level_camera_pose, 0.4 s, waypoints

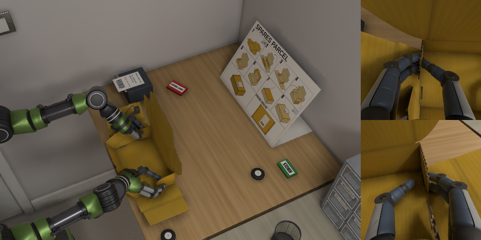R -78 1334 784, 79 55 26, 31 0 -95, 25, tips 0 -22 145, 12 20 146, -12 22 145. L -154 1304 992, 48 83 29, 39 9 -92, 0, tips 0 7 144, 12 -7 146, -12 -6 145. Base. Camera 2121, 0 78 63, 100 0 0
R480834446579555526531500405025t500500500i500500500m500500500 L461826498548583529539509408000t500500500i500500500m500500500 B500500500

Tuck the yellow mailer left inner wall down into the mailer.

R481832445574560528536500407029m500507502 L461826498549583529539509408000t500474484i500524486m500521488
